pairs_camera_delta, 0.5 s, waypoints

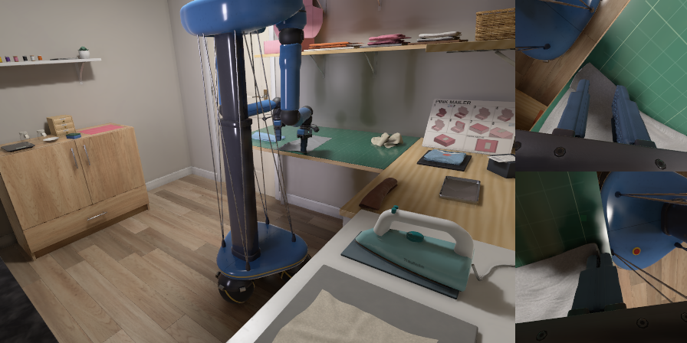R 279 -135 1849, -3 96 26, -65 18 -74, 2. L 136 -215 1964, 6 93 35, 21 -36 91, 28. Base. Camera 1380, -6 -93 -36

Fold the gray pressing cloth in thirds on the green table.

R: position x=+0 y=+0 z=+0 grip=+3 | L: position x=+14 y=-8 z=+0 rotation rx=-0.6 ry=-20.1 rz=-7.7 | base forward=+0 left=+0 turn_left=+0.0
